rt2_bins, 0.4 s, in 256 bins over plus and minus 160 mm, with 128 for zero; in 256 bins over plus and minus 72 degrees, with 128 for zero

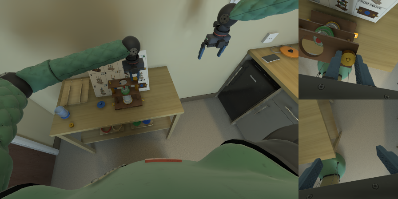R 662 -476 338, 0 0 -100, 0 -100 0, 110. L 657 -34 249, 0 1 -100, 4 -100 -1, 27. Base. Camera 134 -18 805, 54 -10 -84, -19 -98 0

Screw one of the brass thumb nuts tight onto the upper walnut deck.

0 128 128 128 128 128 128 0 128 128 128 128 128 45 255 128 128 128
